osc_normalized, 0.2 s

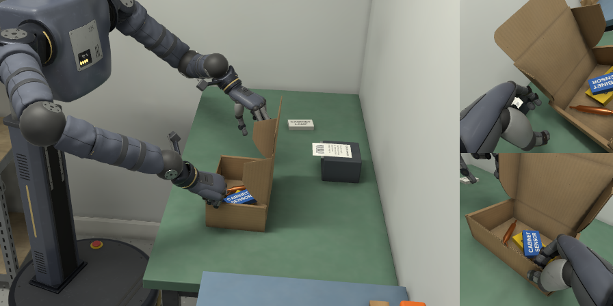R 550 -115 856, -17 36 -92, 87 49 3, 0, tips 17 39 124, 20 52 124, 7 49 124, -10 44 56, -24 41 52. L 573 131 944, 23 -6 -97, -95 18 -24, 46, tips 15 -16 125, 24 -77 125, 6 -77 126, -10 -40 66, -22 -39 59. Base. Camera 1111 -1336 1785, -33 80 -50, 92 39 2

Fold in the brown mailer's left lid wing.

[0.000, 0.000, 0.000, 0.000, 0.000, 0.000, 1.00, 0.000, 0.000, 0.000, 0.000, 0.000, 0.000, 0.000, 0.000, 0.000, 0.000, 0.000, 0.000, 0.000, 0.000, 0.000, 0.000, 0.000, 0.000, 0.003, 0.002, 0.003, 0.03, 0.000, 0.000, 0.000, 0.000, 0.000, 0.000, 0.000, 0.000, 0.000, 0.000, 0.000, 0.000, 0.000, 0.000, 0.000, 0.000, 0.000, 0.000]
